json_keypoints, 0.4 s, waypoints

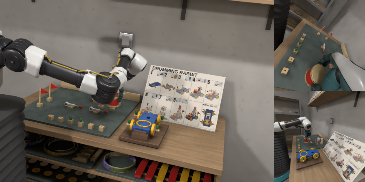R 404 -465 155, -2 1 -100, 36 93 0, 51, tips 15 14 125, 24 80 125, 6 80 125, -10 43 56, -22 42 51. Base. Camera -1022 -765 690, 94 12 -32, 16 -98 9
{"arm": {"points": [405.7, -466.2, 274.9, 391.2, -498.0, 154.7, 416.3, -431.9, 155.0], "thumb": [14.8, 14.2, 124.5], "index": [23.9, 80.1, 125.3], "middle": [6.2, 79.7, 125.2], "ring": [-10.0, 42.7, 55.8], "little": [-21.9, 42.1, 50.7]}, "base": [0.0, 0.0, 0.000]}

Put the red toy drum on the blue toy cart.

{"arm": {"points": [406.3, -495.2, 283.5, 393.5, -520.7, 163.7, 412.8, -468.2, 163.5], "thumb": [17.0, 36.1, 120.5], "index": [22.6, 68.9, 123.7], "middle": [6.1, 68.4, 122.4], "ring": [-10.3, 42.1, 55.9], "little": [-21.4, 41.6, 51.0]}, "base": [-0.1, -0.1, 0.000]}
